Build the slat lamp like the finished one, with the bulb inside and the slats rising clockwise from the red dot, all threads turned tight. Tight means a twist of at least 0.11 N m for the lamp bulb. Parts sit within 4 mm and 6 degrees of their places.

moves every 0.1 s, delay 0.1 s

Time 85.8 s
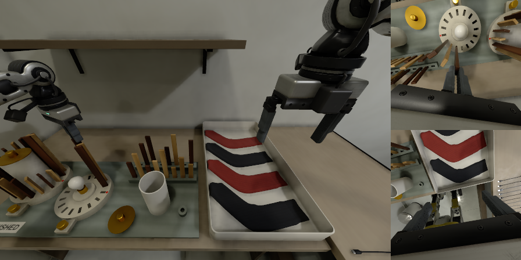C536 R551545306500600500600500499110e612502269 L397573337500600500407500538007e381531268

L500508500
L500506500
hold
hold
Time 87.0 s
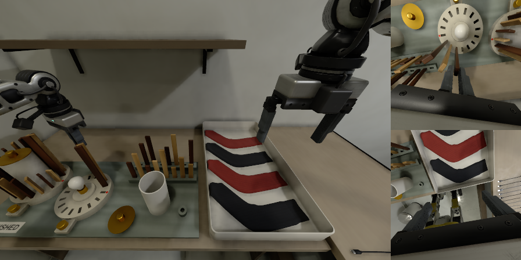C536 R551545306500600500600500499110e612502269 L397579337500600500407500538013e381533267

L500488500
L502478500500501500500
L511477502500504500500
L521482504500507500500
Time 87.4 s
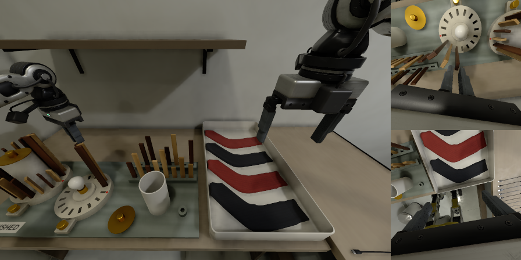C536 R551545306500600500600500499110e612502269 L398573337500600500408500539013e381531268

L529490505500510500500
L533497506500512500509
L536501506500514500500
L537502507500517500500
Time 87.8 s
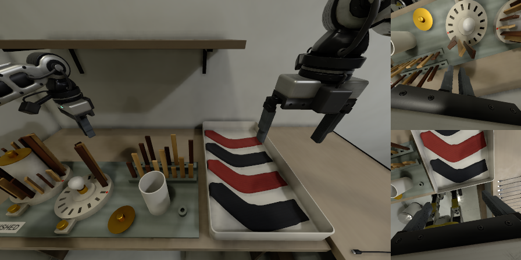C536 R551545306500600500600500499110e612502269 L411569339500600500415500553022e384530273

L538502507500518500500
L538502507500518500500
L537502507500518500500
L537502507500518500500
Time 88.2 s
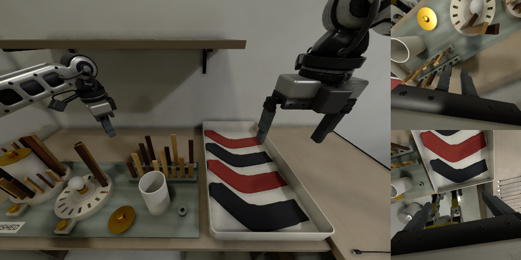C536 R551545306500600500600500499110e612502269 L427570343500600500432499573022e390530281

L537502507500518500500
L538503507500519499500e520497517
L538503506500519499500
L537503506500518500500
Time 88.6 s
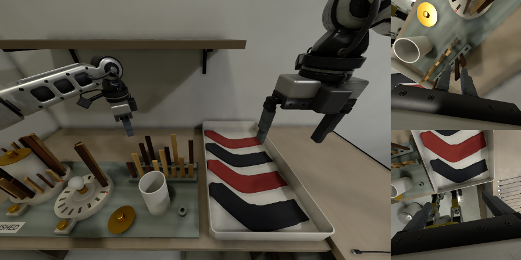C536 R551545306500600500600500499110e612502269 L443571346500600500454500589022e398530288

L537503507500518500500
L537504508500518500500
L537504508500517500500
L538505508500515500500
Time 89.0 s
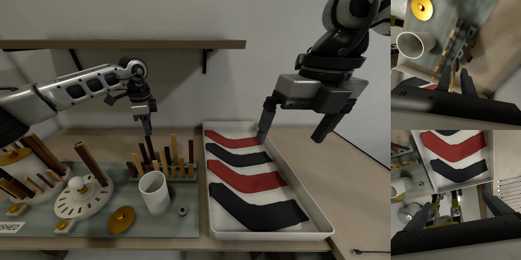C536 R551545306500600500600500499110e612502269 L459573349500600500480500598022e409529296

L541507509500514500500
L542509511500512500500
L532509512501507500500
L518507512
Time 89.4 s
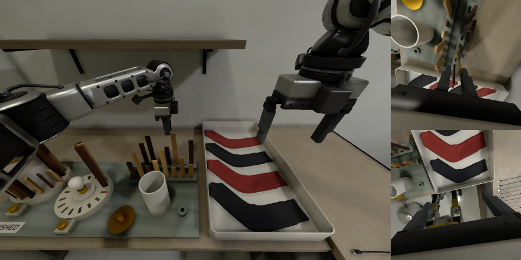C536 R551545306500600500600500499110e612502269 L476576353500600499499501600022e424530302

L507503507
hold
hold
hold
L500507501
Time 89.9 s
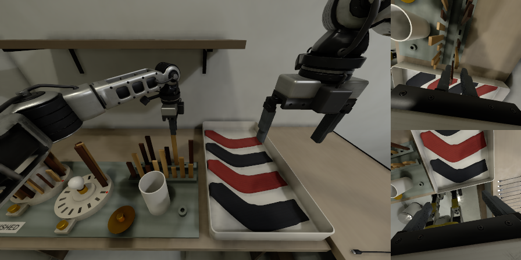C536 R551545306500600500600500499110e612502269 L479577356500600500499500600022e429530304

L500515501
L500517501499501500500
L500513500
L500508500500500500500
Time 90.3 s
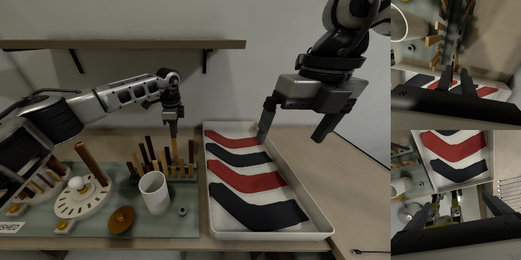C536 R551545306500600500600500499110e612502269 L479582356500600500500500600022e429533304

hold
hold
L500500500500500500478
hold
